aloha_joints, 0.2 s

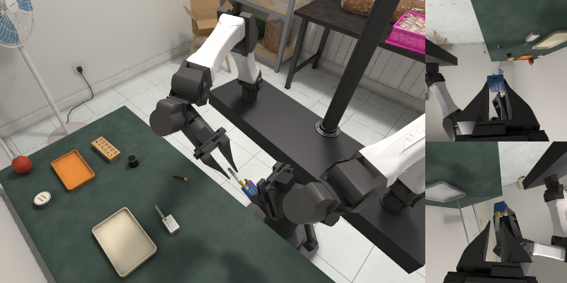R joints 24 32 71 48 29 -35, 434 12 210, -14 89 -43, -93 3 35, 22. L joints 14 7 114 22 35 -45, 408 87 174, 14 -88 -45, 98 17 -3, 29. Camera 706 284 741, -42 -53 -74, -79 61 1
[0.244, 0.124, 1.982, 0.375, 0.604, -0.781, 0.39, 0.413, 0.567, 1.233, 0.846, 0.511, -0.613, 0.29]

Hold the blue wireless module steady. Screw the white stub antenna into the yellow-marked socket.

[0.244, 0.124, 1.982, 0.375, 0.604, -0.781, 0.33, 0.413, 0.567, 1.233, 0.935, 0.458, -1.069, 0.29]
